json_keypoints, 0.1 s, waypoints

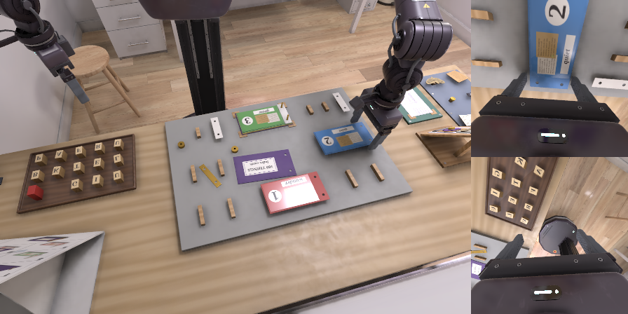R 349 -284 184, 0 0 -100, -76 -65 0, 110. L 420 493 38, 0 0 -100, -98 -21 0, 91. Base. Camera 871 122 629, -54 0 -84, 3 100 -2
{"right": {"points": [350.0, -283.6, 303.8, 399.1, -241.8, 183.5, 299.8, -325.7, 184.1]}, "left": {"points": [419.5, 493.6, 157.6, 365.3, 481.4, 37.6, 474.2, 505.2, 37.7]}, "base": [0.0, 0.0, 0.000]}

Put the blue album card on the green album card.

{"right": {"points": [349.9, -284.4, 303.6, 399.1, -242.5, 183.4, 299.9, -326.5, 183.8]}, "left": {"points": [420.1, 493.8, 157.6, 372.2, 483.0, 37.7, 467.4, 504.0, 37.5]}, "base": [-0.6, 0.2, 0.000]}
